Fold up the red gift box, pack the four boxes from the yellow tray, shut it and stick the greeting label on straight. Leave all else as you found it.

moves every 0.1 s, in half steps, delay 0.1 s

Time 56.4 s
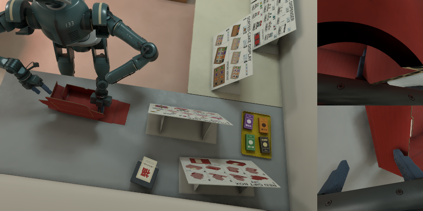C569 R363810378542587473586453482082e269757417 L439827353490582444598500482002e506758419

R546516483485506472500
R546516483488506478497
R542514483490504488500e518518478
R536510483492506496497e523514472
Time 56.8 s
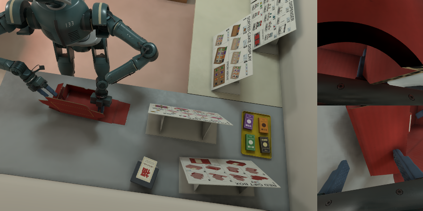C569 R371812375555576465577438484082e269763416 L439827353490582444598500482002e506758419

R532504485492506500497e527506469
R530498485492506502500e529506469
R530492485492508506497
R530492485492508510500
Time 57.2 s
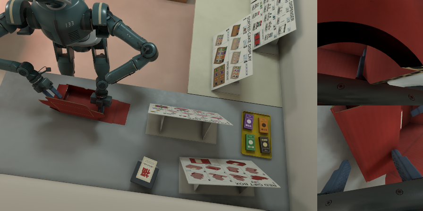C569 R379813372553573457575436485073e275765410 L439827353490582444598500482002e506758419

R530490487492508518497
R530492487492508524500
R528494489493508528497
R524498490495508528500
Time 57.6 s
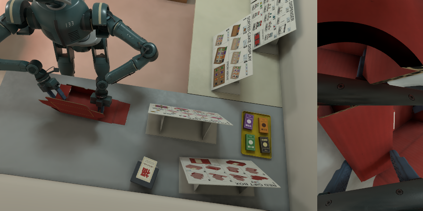C569 R385811370540577450583446484068e285764401 L439827353490582444598500482002e506758419

R516498494496504518497
R508500496498502506500
R500500498500500500497
R500502498500500500500
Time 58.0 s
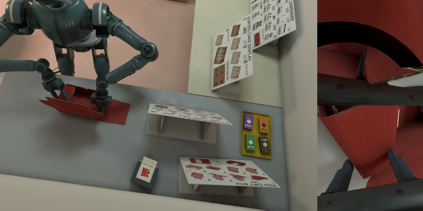C569 R387811369530579447587455482062e295761395 L439827353489582444598500482002e506758419

R502500498500500500497
hold
R502500498500500500497
R500502498500500500495
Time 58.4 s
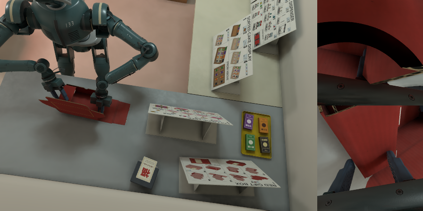C569 R387811369530579447587455482057e295761395 L439827353489582444598500482002e506758419

R502502498
R504504496500500504500
R506504496500500512500
R504504494498502522500
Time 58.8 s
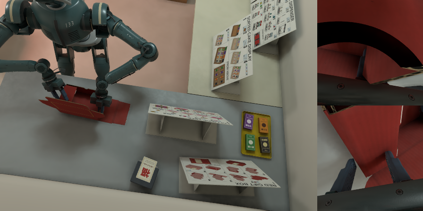C569 R387811369529580447588456482055e296761394 L439827353490582444598500482002e506758419

R504506494499504528500
R504508496497504530500
R502508498498502522500
hold
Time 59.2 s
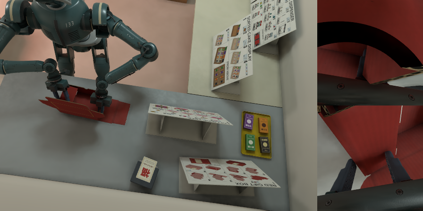C569 R388812368512583445595474481054e306757390 L439827353490582444598500482002e506758419

R500502498
hold
R502502498500500500497
R502506496502500510500
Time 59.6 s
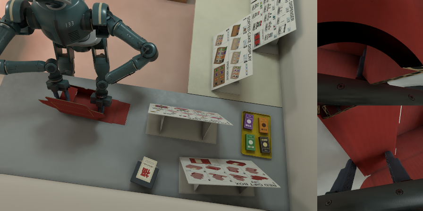C569 R388812368510583445595476481054e308757390 L439827353490582444598500482002e506758419

R500510496504500524495
R498514496507500532500
R498518498507500532500
R498514498504500522500
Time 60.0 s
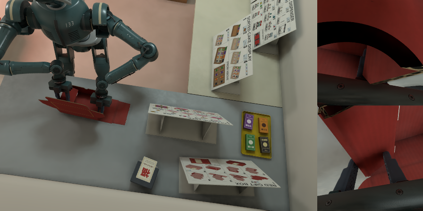C569 R388814368498585448598490480047e315755388 L439827353490582444598500482002e506758419

R500506498502500510500
hold
R500502498
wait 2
R496512500500500500492
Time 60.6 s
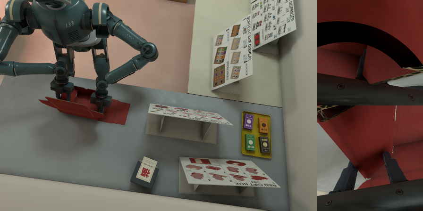C569 R388815368490586449598500480047e320754387 L439827353490582444598500482002e506758419

R492520502500500500483
R490522502
R490518502500500500482
R492514500
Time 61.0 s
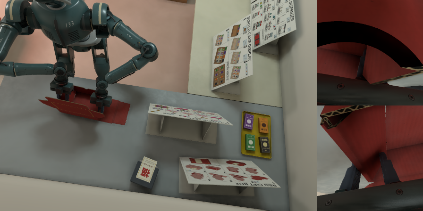C569 R387818368490585449598500480034e319756387 L439827353490582444598500482002e506758419

R494512500502498500490
R492512500
R492512500502500502490
R492512500
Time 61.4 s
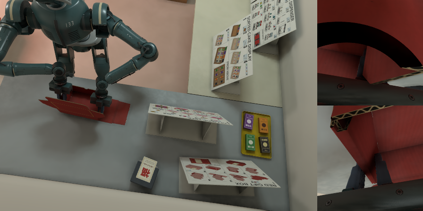C569 R385819368491585448598499480019e316756388 L439827353490582444598500482002e506758419

R492512500504500504492
R492512500504500506492
R494512500504500506492
R494512500
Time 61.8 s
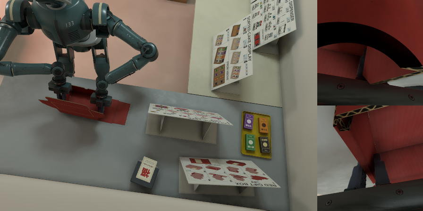C569 R384819368492585448598497480015e315756388 L439827353490582444598500482002e506758418

hold
hold
hold
R494508500
R494506500
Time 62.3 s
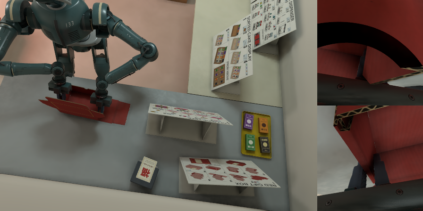C569 R384819368492585448598497480014e315756388 L439827353490582444598500482002e506758419

hold
hold
hold
hold
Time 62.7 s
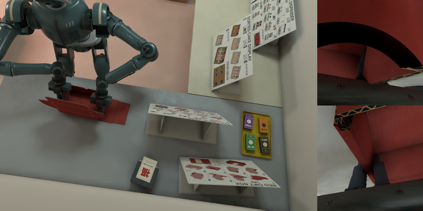C569 R384819368492585449598497480013e315756388 L439827353490582444598500482002e506758419

R500504500502500506510
R502502498502500506506
R504502498
R502500496502500504490
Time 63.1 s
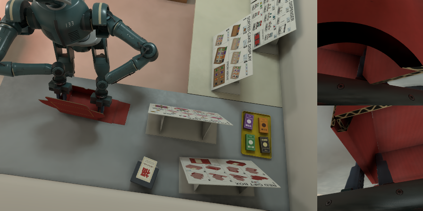C569 R385819369491586449598499480020e316756388 L439827353490582444598500482002e506758419

R498498498
R494496498500498502492
R494498500500498502492
R494498500500500502493
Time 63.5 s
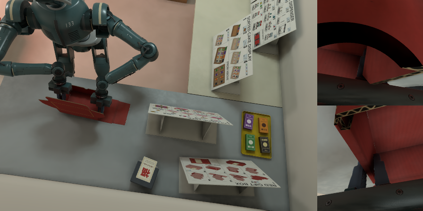C569 R384818368491586449598499480013e316756388 L439827352489582444598501482002e506758419

R496500500500500504494
R498500498500500504495
R500500498500500504495
hold
